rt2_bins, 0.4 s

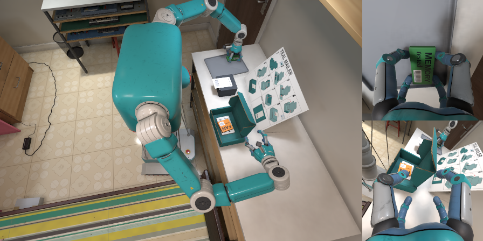R 466 -233 217, -9 88 -47, 97 -2 -22, 74, tips 0 -44 123, 44 0 123, 0 44 123, -44 0 123. L 502 492 18, 0 0 -100, -81 58 0, 67, tips 0 40 123, 41 0 123, 0 -40 123, -39 0 123. Base. Camera 135 -542 1014, -1 46 -89, 100 0 -1

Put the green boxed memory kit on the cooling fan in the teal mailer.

0 128 128 128 128 128 128 105 128 128 128 128 128 128 128 128 128 128 128 128 116 102 165 128 128 112 193 128 115 125 110 128 123 128 144 124 143 128 124 128 128 128
